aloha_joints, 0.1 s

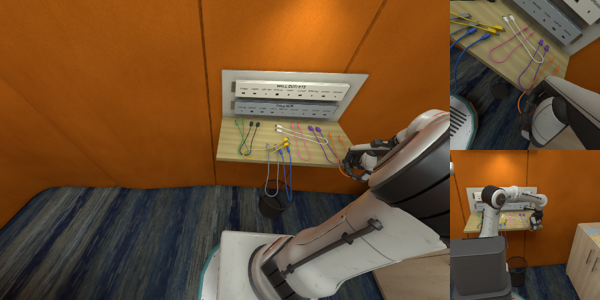R joints 51 6 106 -5 69 -76, 386 -344 877, -37 1 -93, 93 -1 -37, 0, tips 25 57 155, 27 74 157, 9 64 89, -14 61 79, -31 60 72. Torso joints 352. Base. Camera 19 160 1418, 67 5 -74, 7 -100 0
[0.891, 0.108, 1.857, -0.081, 1.199, -1.326, 0.00, 0.025, 0.057, 0.155, 0.027, 0.074, 0.157, 0.009, 0.064, 0.089, -0.014, 0.061, 0.079, -0.031, 0.060, 0.072, 0.352, 0.000, 0.000, 0.000]

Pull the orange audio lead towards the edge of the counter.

[0.896, 0.115, 1.873, -0.179, 1.224, -1.285, 0.00, 0.026, 0.067, 0.150, 0.028, 0.065, 0.152, 0.009, 0.064, 0.089, -0.014, 0.061, 0.079, -0.030, 0.059, 0.073, 0.352, 0.000, 0.000, 0.000]
